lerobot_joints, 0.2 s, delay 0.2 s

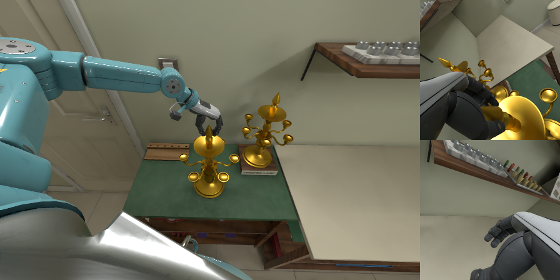R joints 84 63 -50 115 67 -103 67, 454 -332 583, 5 12 -99, 91 -41 0, 52, tips 15 13 124, 24 80 125, 6 80 125. L joints 106 57 -118 105 100 -37 -11, 468 216 385, 0 1 -100, -61 79 1, 24, tips 16 -27 124, 24 -65 125, 6 -66 126. Torso joints 522. Base. Camera 90 34 780, 63 30 -72, 43 -90 0
{"right_j1.pos": 83.8, "right_j2.pos": 63.0, "right_j3.pos": -49.6, "right_j4.pos": 115.0, "right_j5.pos": 66.6, "right_j6.pos": -103.4, "right_j7.pos": 66.7, "right_grip.pos": 55, "right_thumb_x.pos": 15.3, "right_thumb_y.pos": 12.9, "right_thumb_z.pos": 124.4, "right_index_x.pos": 24.1, "right_index_y.pos": 80.4, "right_index_z.pos": 125.3, "right_middle_x.pos": 5.9, "right_middle_y.pos": 80.0, "right_middle_z.pos": 125.2, "left_j1.pos": 106.0, "left_j2.pos": 56.7, "left_j3.pos": -117.6, "left_j4.pos": 105.2, "left_j5.pos": 100.4, "left_j6.pos": -37.2, "left_j7.pos": -10.5, "left_grip.pos": 25, "left_thumb_x.pos": 15.8, "left_thumb_y.pos": -26.6, "left_thumb_z.pos": 124.2, "left_index_x.pos": 24.3, "left_index_y.pos": -64.8, "left_index_z.pos": 125.4, "left_middle_x.pos": 5.5, "left_middle_y.pos": -65.6, "left_middle_z.pos": 125.5, "t1.pos": 521.8, "forward.pos": 0.0, "left.pos": 0.0, "turn_left.pos": 0.0}

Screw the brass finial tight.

{"right_j1.pos": 84.3, "right_j2.pos": 62.6, "right_j3.pos": -49.6, "right_j4.pos": 114.6, "right_j5.pos": 66.7, "right_j6.pos": -103.8, "right_j7.pos": 66.5, "right_grip.pos": 54, "right_thumb_x.pos": 15.4, "right_thumb_y.pos": 12.8, "right_thumb_z.pos": 124.4, "right_index_x.pos": 24.1, "right_index_y.pos": 80.6, "right_index_z.pos": 125.3, "right_middle_x.pos": 5.9, "right_middle_y.pos": 79.6, "right_middle_z.pos": 125.1, "left_j1.pos": 91.4, "left_j2.pos": 48.4, "left_j3.pos": -98.1, "left_j4.pos": 82.2, "left_j5.pos": 125.9, "left_j6.pos": -67.1, "left_j7.pos": -71.0, "left_grip.pos": 9, "left_thumb_x.pos": 18.0, "left_thumb_y.pos": -59.2, "left_thumb_z.pos": 111.2, "left_index_x.pos": 21.5, "left_index_y.pos": -48.2, "left_index_z.pos": 119.6, "left_middle_x.pos": 5.3, "left_middle_y.pos": -48.6, "left_middle_z.pos": 118.4, "t1.pos": 519.4, "forward.pos": -0.1, "left.pos": 0.2, "turn_left.pos": 0.0}
